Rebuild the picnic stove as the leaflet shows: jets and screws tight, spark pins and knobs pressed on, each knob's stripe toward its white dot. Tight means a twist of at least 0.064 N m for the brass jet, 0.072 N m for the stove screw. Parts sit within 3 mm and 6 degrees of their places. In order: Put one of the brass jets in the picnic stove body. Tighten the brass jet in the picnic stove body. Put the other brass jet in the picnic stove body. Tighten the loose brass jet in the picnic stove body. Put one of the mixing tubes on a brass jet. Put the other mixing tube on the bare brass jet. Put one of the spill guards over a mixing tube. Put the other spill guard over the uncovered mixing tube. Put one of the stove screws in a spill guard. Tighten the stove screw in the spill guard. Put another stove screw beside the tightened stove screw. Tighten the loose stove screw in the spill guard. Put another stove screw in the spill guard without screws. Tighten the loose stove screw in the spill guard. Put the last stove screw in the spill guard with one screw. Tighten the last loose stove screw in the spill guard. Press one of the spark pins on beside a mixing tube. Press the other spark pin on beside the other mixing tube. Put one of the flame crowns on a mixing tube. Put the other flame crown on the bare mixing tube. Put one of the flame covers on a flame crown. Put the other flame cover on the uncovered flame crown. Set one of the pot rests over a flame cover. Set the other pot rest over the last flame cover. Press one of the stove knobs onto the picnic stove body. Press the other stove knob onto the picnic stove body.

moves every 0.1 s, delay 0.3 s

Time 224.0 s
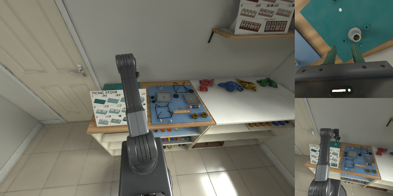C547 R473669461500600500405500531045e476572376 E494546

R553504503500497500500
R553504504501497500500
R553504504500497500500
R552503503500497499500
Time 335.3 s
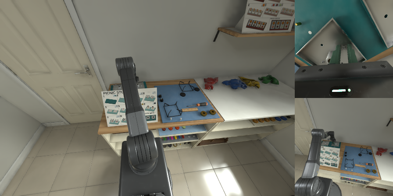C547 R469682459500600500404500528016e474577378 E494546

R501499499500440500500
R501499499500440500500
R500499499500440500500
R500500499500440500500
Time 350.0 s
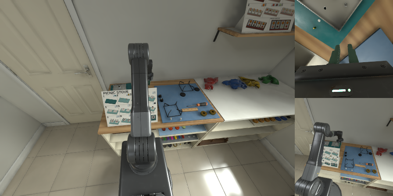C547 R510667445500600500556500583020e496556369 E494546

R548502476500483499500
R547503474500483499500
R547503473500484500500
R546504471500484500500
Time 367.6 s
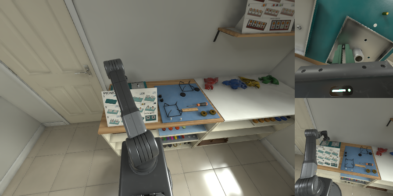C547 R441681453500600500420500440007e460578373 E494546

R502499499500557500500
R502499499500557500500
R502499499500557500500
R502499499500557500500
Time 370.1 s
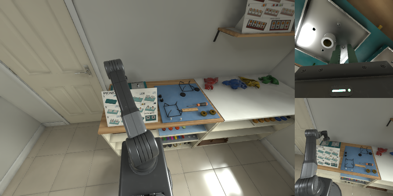C547 R441681453500600500554500584017e460579374 E494546

R501499499500440500500
R501499499500439500500
R501499499500439500500
R501499499500440500500
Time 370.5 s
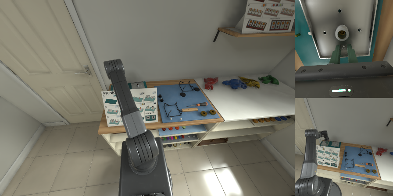C547 R441681453500600500480500598017e459579374 E494546

R501499499500440500500
R501499499500440500500
R501499499500440500500
R501499499500440500500
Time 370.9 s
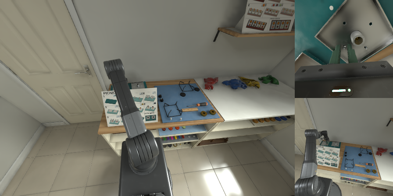C547 R441681453500600500407500536017e459579373 E494546

R501499499500440500500
R501499499500440500500
R501499499500440500500
R500499499500440500500
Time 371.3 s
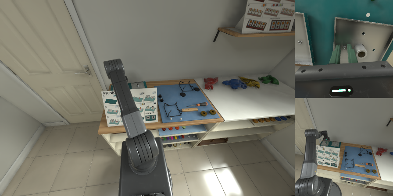C547 R441681453500600500408500460017e459579373 E494546

R500499499500440500500
R501499499500440500500
R501499499500440500500
R501499499500440500500
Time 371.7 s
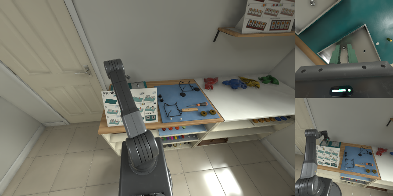C547 R441681453500600500484500401017e460579373 E494546

R501499499500440500500
R501499499500440500500
R501499499500439500500
R500499499500439500500
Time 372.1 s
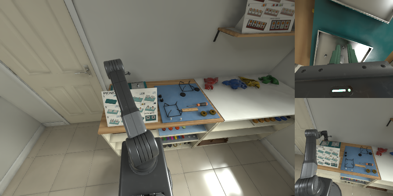C547 R441681453500600500566500425017e460579374 E494546

R500499499500453501483
R501499499500477501500
hold
hold
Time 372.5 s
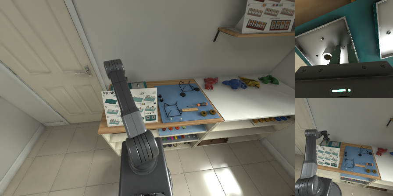C547 R441681453501600500600499494017e459579373 E494546

hold
hold
R502499500501513500500
R502499500500537499500
R502499500500554499500
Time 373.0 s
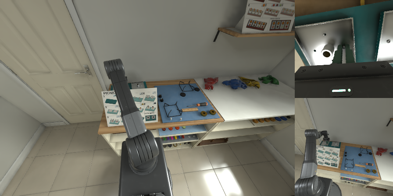C547 R441681453500600500599500514008e460579374 E494546

R502499500500560500500
R502499500501561500500
R502499500500561499500
R502499499500561499500
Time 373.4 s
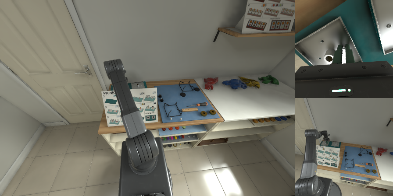C547 R441681453500600499595500470008e460579374 E494546

R502499499500561500500
R503499499500561500500
R503499499500561500500
R503499499500561499500
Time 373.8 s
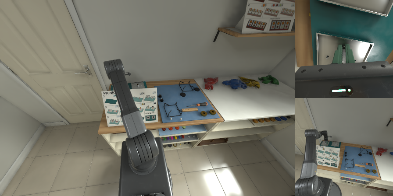C547 R441681453500600500547500412008e460579374 E494546

R503499499500562499500
R503499499500562500500
R502499498500561500500
R502499498499561500500
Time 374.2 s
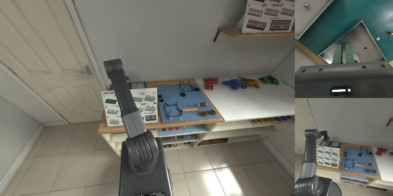C547 R441681453500600500451500413008e460579373 E494546

R502499498499561500500
R502499498500561500500
R502499498500561500500
R502499498500561500500
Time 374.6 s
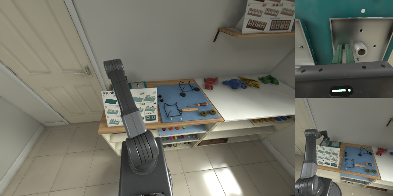C547 R441681453500600500404500473008e460579373 E494546

R502499498500561500500
R502499499500561500500
R502499499500561500500
R501499499500561500500
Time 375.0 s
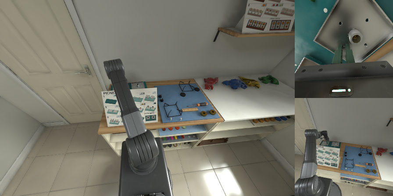C547 R441681453500600500418500557008e460579373 E494546

R501499499500561500500
R501499499500560500500
R501499499500560500500
R501499499500547500500
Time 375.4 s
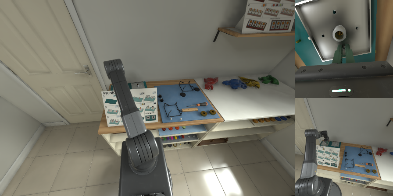C547 R441681453500600500505500600008e459579373 E494546

R501499499501523500500
R502499499501506500500
hold
hold
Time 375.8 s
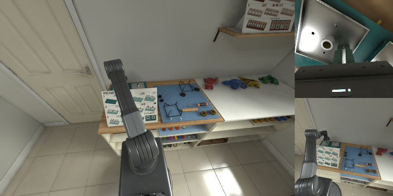C547 R441682453500600500572500569008e459579374 E494546

R501499499500500500514
R501499499500500500509
hold
hold
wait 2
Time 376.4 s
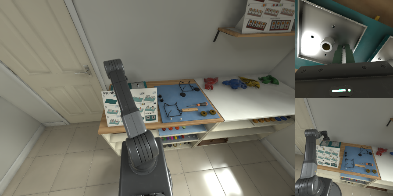C547 R441682453500600500580500560008e459579373 E494546

R501499499500487500500
R501499499500463500500
R501499500500446500500
R501499500500441500500
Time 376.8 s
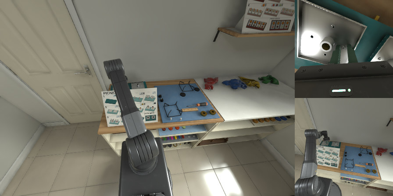C547 R441681453500600500580500560017e459579373 E494546

R501499499500440500500
R501499499500440500500
R500499499500440500500
R500499499500440500500
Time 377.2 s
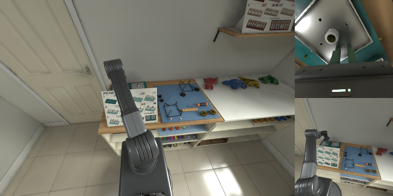C547 R441682453500600500524500597017e459579373 E494546

R501499499500440500500
R501499499500440500500
R501499499500440500500
R501499499500440500500
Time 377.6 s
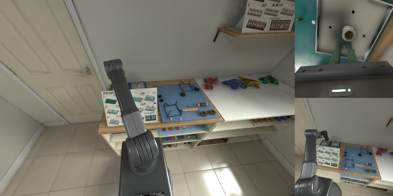C547 R441682453500600500440500580017e459579373 E494546

R501499499500440500500
R501499499500440500500
R501499499500440500500
R501499499500440500500
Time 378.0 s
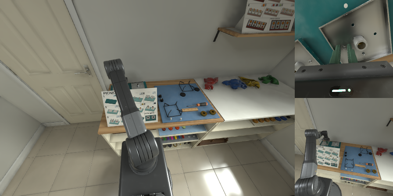C547 R441682453500600500401500515017e460579373 E494546

R500499499500440500500
R500499499500440500500
R501499499501440500500
R501499499501440500500
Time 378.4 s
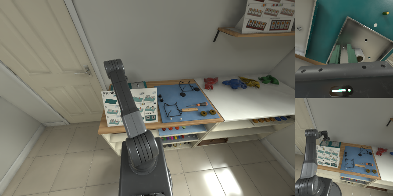C547 R441681453500600500434500425017e460579374 E494546

R501499499500440500500
R501499499500440500500
R501499499500440500500
R501499499501440500500
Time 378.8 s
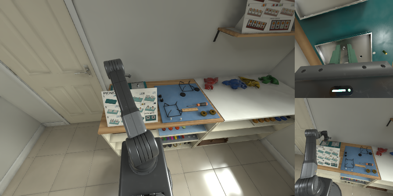C547 R441682453500600500505500400017e460579373 E494546

R500499499500440500500
R500499499500440500500
R501499500500454500483
R501499499500477500500
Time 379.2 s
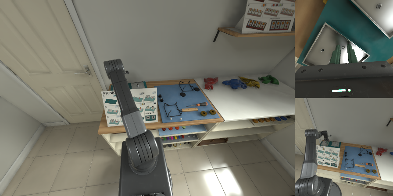C547 R441682453500600500587500450017e460579373 E494546

R501499499
hold
hold
hold
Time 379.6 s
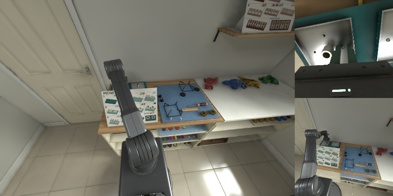C547 R441681453500600500599500512008e459579374 E494546

R502499499500513500500
R502499499500537500500
R502499499500554500500
R502499499500560500500
R502499499500561500500
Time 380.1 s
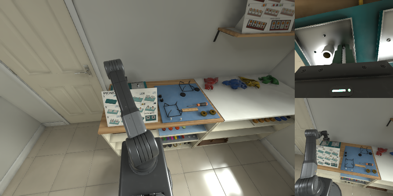C547 R441681453500600500600500506007e459579374 E494546

R502499499500561500500
R502499499500561500500
R502499499500561499500
R502499499500561499500
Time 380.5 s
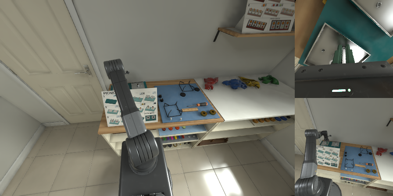C547 R441682453500600500572500431007e460579373 E494546

R502499499500561500500
R502499499500561500500
R502499499500561500500
R502499499500560500500
